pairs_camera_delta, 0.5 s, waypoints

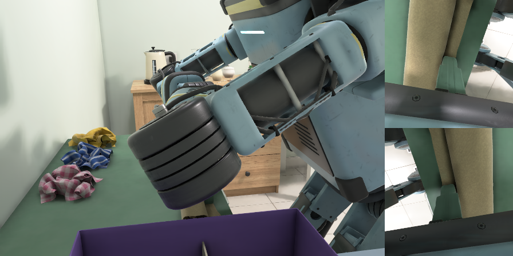R 26 127 839, 5 98 17, -99 7 -11, 0. L 36 155 741, 2 92 39, 99 -7 11, 0. Base. Camera 1153, -4 -96 -28

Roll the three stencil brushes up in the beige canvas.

R: position x=-91 y=+5 z=-9 rotation rx=+0.0 ry=+0.0 rz=+0.0 grip=+4 | L: position x=-92 y=+5 z=-10 grip=+3 | base forward=+0 left=+0 turn_left=+0.0
